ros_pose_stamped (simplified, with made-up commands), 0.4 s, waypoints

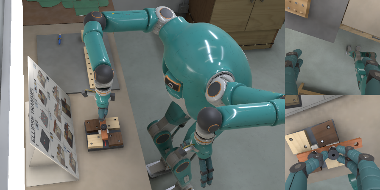R 491 30 77, 0 0 -100, -50 -87 0, 15, tips 0 -17 146, 12 16 146, -12 16 147. L 353 463 238, 0 0 -100, 0 -100 0, 126, tips 0 75 145, 12 -74 147, -12 -74 147. Base. Camera 929 986 1339, -37 -57 -73, -89 46 9
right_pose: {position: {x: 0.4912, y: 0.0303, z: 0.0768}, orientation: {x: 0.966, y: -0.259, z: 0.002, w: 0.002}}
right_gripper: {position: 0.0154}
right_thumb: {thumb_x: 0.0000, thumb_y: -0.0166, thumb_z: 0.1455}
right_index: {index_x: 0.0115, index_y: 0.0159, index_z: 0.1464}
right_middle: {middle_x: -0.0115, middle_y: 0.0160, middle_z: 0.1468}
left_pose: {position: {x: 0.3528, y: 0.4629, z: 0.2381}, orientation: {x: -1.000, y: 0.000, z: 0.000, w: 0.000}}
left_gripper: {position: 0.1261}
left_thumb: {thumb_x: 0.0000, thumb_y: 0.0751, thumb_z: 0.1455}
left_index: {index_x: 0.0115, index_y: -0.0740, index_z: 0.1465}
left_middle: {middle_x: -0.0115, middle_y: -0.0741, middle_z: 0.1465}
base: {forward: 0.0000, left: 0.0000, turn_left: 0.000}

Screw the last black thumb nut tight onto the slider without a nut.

right_pose: {position: {x: 0.4924, y: 0.0304, z: 0.0734}, orientation: {x: 0.961, y: -0.276, z: 0.002, w: 0.002}}
right_gripper: {position: 0.0009}
right_thumb: {thumb_x: 0.0000, thumb_y: -0.0080, thumb_z: 0.1418}
right_index: {index_x: 0.0115, index_y: 0.0095, index_z: 0.1438}
right_middle: {middle_x: -0.0115, middle_y: 0.0087, middle_z: 0.1448}
left_pose: {position: {x: 0.3528, y: 0.4628, z: 0.2381}, orientation: {x: -1.000, y: 0.000, z: 0.000, w: 0.000}}
base: {forward: -0.0001, left: -0.0001, turn_left: 0.000}
